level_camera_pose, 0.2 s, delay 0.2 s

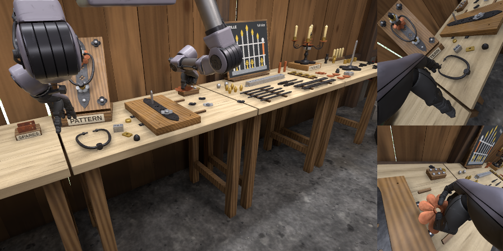R -33 377 1254, -23 97 4, 33 4 94, 10, tips 15 29 109, 22 61 110, 5 45 63, -12 43 56, -28 40 51. L -448 349 784, 0 100 0, 6 0 -100, 96, tips 15 12 123, 26 -105 124, 5 -106 125, -16 -106 122, -40 -102 103. Base. Camera 1323, -1 43 90, 100 3 0
R492594564477597504533504594010t500500500i500500500m500500500r500500500l500500500 L388587446500600500506500400096t500500500i500500500m500500500r500500500l500500500 B500500500

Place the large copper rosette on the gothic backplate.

R468590566478597494494505600000t504517492i499485491
